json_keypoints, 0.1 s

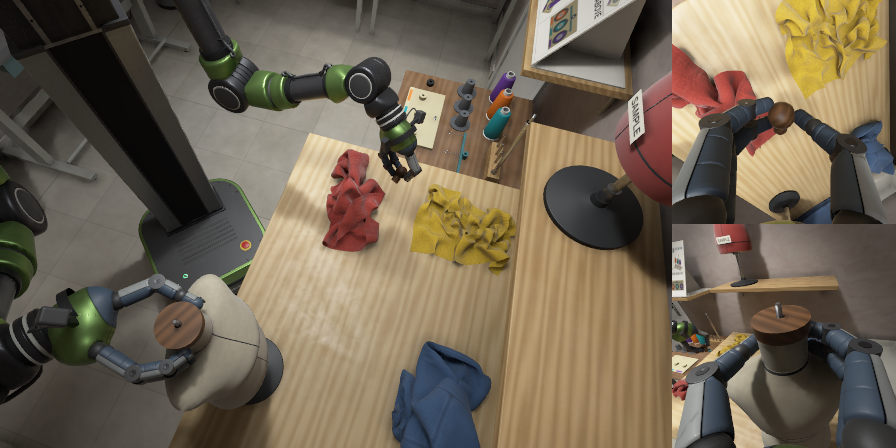R 701 3 457, 53 84 -13, 84 -54 0, 46, tips 0 -33 145, 12 29 146, -12 32 146. L 524 515 197, 24 14 -96, 96 13 25, 20, tips 0 18 145, 12 -19 147, -12 -18 146. Camera 862 104 926, -37 25 -89, 52 86 3
{"right": {"points": [636.6, -96.9, 472.3, 672.6, 21.2, 456.7, 728.5, -14.4, 456.5], "thumb": [0.0, -32.8, 145.1], "index": [11.5, 29.0, 145.9], "middle": [-11.5, 32.1, 145.8]}, "left": {"points": [495.5, 498.0, 312.2, 542.9, 517.4, 201.9, 504.7, 512.1, 191.8], "thumb": [0.0, 18.2, 145.2], "index": [11.5, -19.5, 146.8], "middle": [-11.5, -18.1, 146.4]}}

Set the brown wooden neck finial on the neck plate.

{"right": {"points": [636.5, -96.8, 471.8, 678.7, 17.4, 456.1, 722.1, -10.3, 455.8], "thumb": [0.0, -9.9, 139.1], "index": [11.5, 10.0, 140.5], "middle": [-11.5, 10.7, 139.5]}, "left": {"points": [506.5, 422.2, 351.9, 553.9, 444.6, 243.3, 530.0, 447.9, 236.4], "thumb": [0.0, 7.2, 141.3], "index": [11.5, -8.6, 143.1], "middle": [-11.5, -10.4, 144.1]}}
